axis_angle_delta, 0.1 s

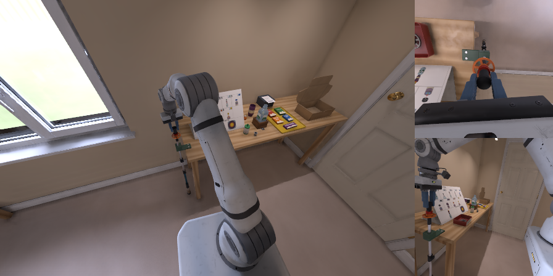R 658 178 190, 1 0 -100, -23 97 0, 25. Camera 3 132 748, 68 -16 -71, -23 -97 0

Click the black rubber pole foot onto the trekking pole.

position: 0.0 -0.1 0.1; gripper: 5.0
